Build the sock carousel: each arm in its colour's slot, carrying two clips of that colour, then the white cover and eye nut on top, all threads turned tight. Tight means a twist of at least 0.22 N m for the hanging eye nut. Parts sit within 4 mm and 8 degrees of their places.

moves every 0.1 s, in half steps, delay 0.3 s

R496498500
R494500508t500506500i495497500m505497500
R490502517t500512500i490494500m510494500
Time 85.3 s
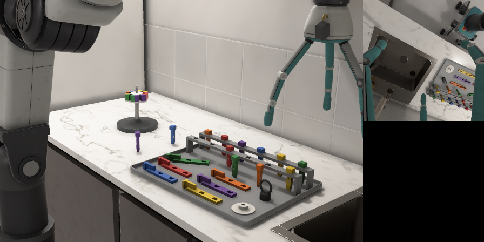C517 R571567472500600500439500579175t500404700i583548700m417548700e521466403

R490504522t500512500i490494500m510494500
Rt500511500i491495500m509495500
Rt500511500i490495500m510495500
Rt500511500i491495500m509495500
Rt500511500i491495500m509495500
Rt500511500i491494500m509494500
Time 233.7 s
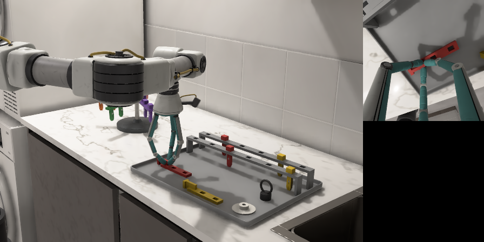C517 R497637591500600500471500404004t500493699i506504699m491505699e474556506

R494444522500496500500
R490428544500492500500
R487422574500484500500
R483428600498478499500
R479434617498472499500
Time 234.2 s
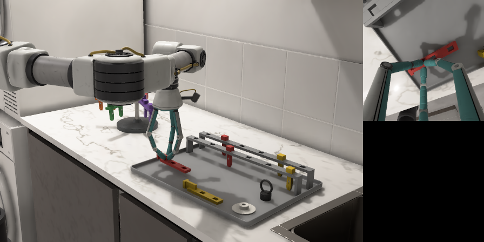C517 R497631594500600500473500404004t500493699i505504699m491505699e475555508

R477440626498470499500e542464611
R477442626500470500500
R476442628500470500500
R477442626500470500500
R477444626500468500500
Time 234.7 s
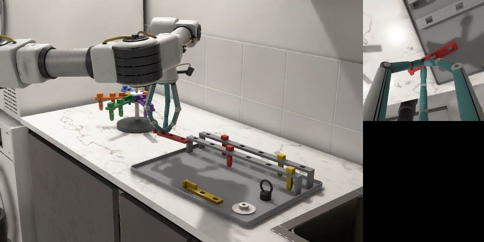C517 R493618616500600499491499400004t500493699i505504699m491505699e484548529

R477446626500468500500
R476452628500470500500
R475460630500470500500e496474627
R475468635501470498500
R477474635501470498500
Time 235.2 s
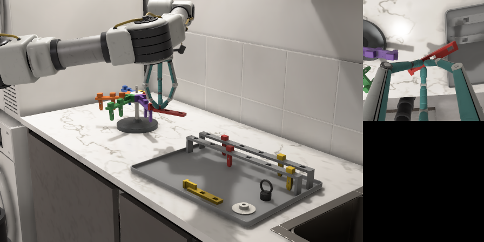C517 R489607642500600498513498401004t500493699i505504699m491505699e487542555

R476480637501470498500
R477482631500472500500
R477486622500474500500
R479492599500480500500
R485502573
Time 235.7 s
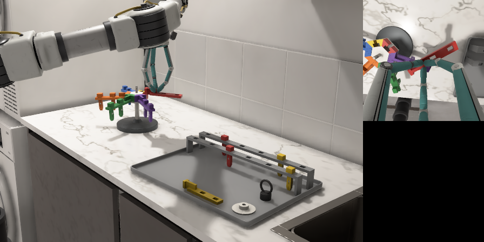C517 R484602670500600498533498406004t500493699i505504699m491505699e482538583

R490514544503494499500
R494524526
R496524513
R497516507
R496506503
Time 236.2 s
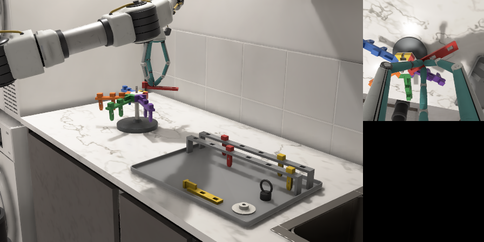C517 R482603685500600498542498409004t500493699i505504699m491505699e477539597

hold
hold
hold
hold
Rt500506498i492494496m510493495
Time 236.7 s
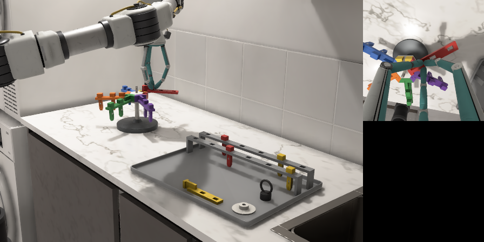C517 R482605685500600498542498409004t500493699i505504699m491505699e477541598

R496498500499500497500
R496500500496498494500
R496502500497498492500t500504499i495497498m506496498
R497504501
R497506501
R498510499
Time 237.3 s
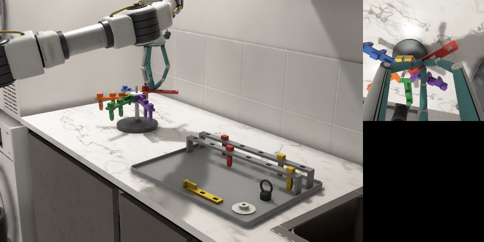C517 R482606685502600497542497409004t500492699i506503699m491505699e477540598

R497510501
hold
hold
hold
hold
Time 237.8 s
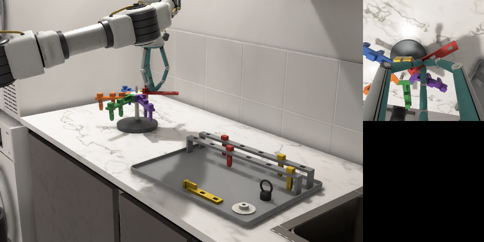C517 R482608685504600497543496410004t500492699i506503699m491505699e477541598

R496498498
R496500498
R496510498
R496518500
R496522500t500505498m507495497
R497518501t500504499i496498499m505496498
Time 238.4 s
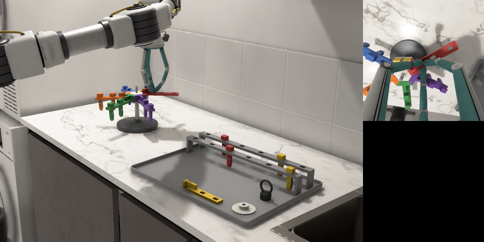C517 R482608685504600497543496410004t500492699i506503699m491505699e477541598

R497510501t500501500i499499500m502499500
Rt500499500i501500500m499500500
Rt500499500i501500500m499501500
R496498500t500498500i502501500m498501500
Rt500497500m498501500
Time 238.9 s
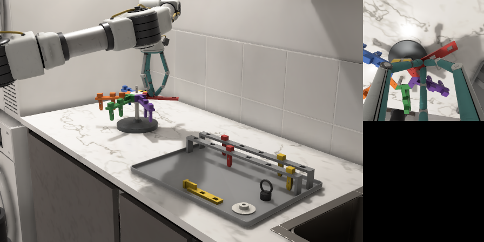C517 R482612685504600497543496410006t500491700i506504700m490505699e478543598

Rt500494500i506504500m495503500
Rt500494500i507504500
Rm498501500
hold
hold
